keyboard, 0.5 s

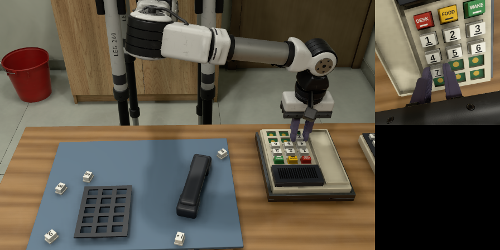R 277 672 762, 0 100 0, -100 0 -1, 19. Base. Camera 725, 0 64 77, 100 0 0

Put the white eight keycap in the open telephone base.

> r7 z15
